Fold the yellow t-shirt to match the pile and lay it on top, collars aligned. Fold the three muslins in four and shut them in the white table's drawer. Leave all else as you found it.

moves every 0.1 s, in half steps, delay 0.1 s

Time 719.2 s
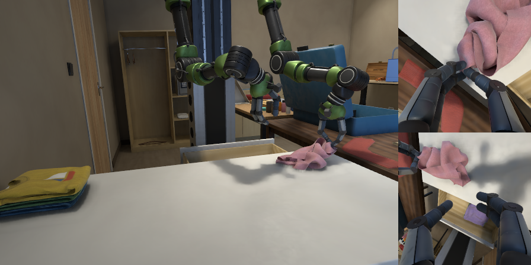C514 R557544464529594519422534448043t500469645i512530647m488530646e488502521 L619573473503599485425512565000t500506645i512495646m488497647e595498547

L499498502497490501500
hold
hold
hold
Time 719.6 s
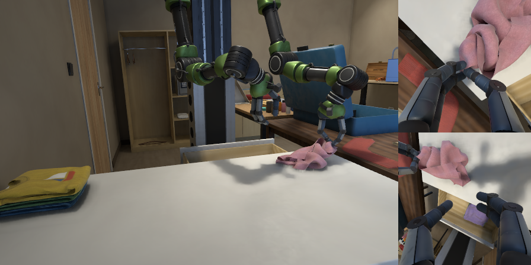C514 R557544464529594519422534448043t500469645i512530647m488530646e488502521 L619573473504599483419513558000t500506645i512495646m488497647e595499549

hold
L499488502497492501500
L496478503494484504500
L496468503491476504500
L495464504491472504500
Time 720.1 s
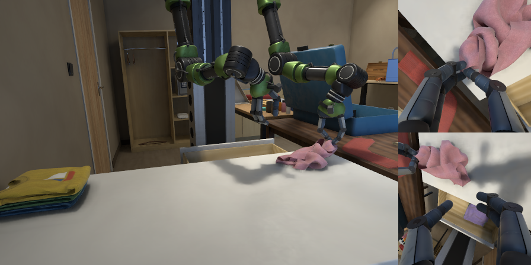C514 R557545464529594519422534448043t500469645i512530647m488530646e488502521 L619570473504598481416513553000t500506645i512495646m488497647e594500550

L494458504488470505500
L492454503488468505500
L492448503488466505500
L492444503488464505500
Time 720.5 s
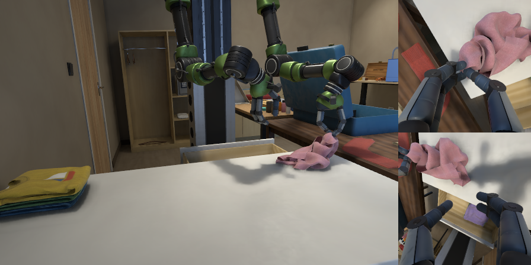C514 R557544464529594519422534448043t500469645i512530647m488530646e488502521 L618563473505597476407513535000t500506645i512495646m488497647e592501556

L492440503487464507500t500478487
L491436504487466507500
L491432504486470506500
L489428503486474506500
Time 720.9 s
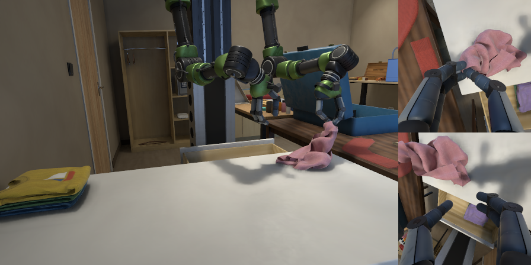C514 R557544464529594519422534448043t500469645i512530647m488530646e488502521 L617552473507595470401512513000t500506645i512495646m488498647e589503563

L488426505486476506500
L489424503486478506500
L488424505487478507500
L489424503488480505500
